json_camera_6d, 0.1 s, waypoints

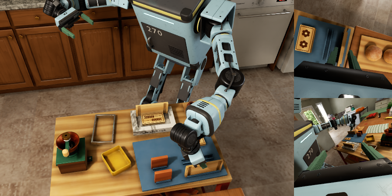R -304 -324 1354, 77 57 -28, -63 64 -45, 110. L 215 247 1131, 43 57 69, 20 69 -70, 32. Base. Camera 1081, 0 -70 -71
{"right": {"position": [-0.304, -0.324, 1.354], "rotation": [0.075, -0.524, -0.849, -0.628, 0.636, -0.448], "gripper": 0.110}, "left": {"position": [0.215, 0.247, 1.131], "rotation": [0.877, -0.444, -0.180, 0.205, 0.687, -0.697], "gripper": 0.032}, "base": [0.000, 0.000, 0.000]}

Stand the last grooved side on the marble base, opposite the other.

{"right": {"position": [-0.304, -0.324, 1.353], "rotation": [0.068, -0.521, -0.851, -0.627, 0.641, -0.443], "gripper": 0.110}, "left": {"position": [0.218, 0.251, 1.140], "rotation": [0.880, -0.442, -0.175, 0.204, 0.685, -0.700], "gripper": 0.032}, "base": [0.000, 0.000, -0.001]}
